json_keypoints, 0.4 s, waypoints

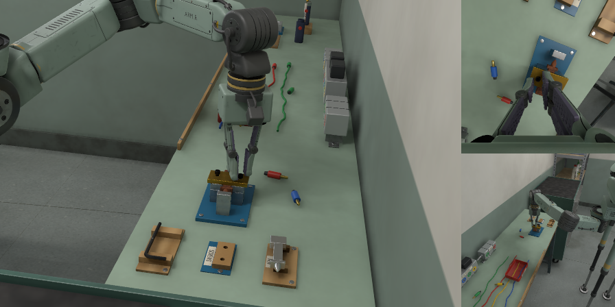R 689 10 76, 0 0 -100, -97 -25 0, 15. Base. Camera 691 -896 543, -2 90 -44, 100 5 6
{"arm": {"points": [688.2, 9.3, 196.4, 705.5, 14.0, 76.5, 671.7, 5.3, 76.3]}, "base": [0.0, 0.0, 0.000]}

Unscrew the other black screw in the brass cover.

{"arm": {"points": [693.6, 9.6, 196.6, 708.1, -1.0, 76.7, 679.9, 19.7, 76.6]}, "base": [-0.1, 0.0, 0.000]}
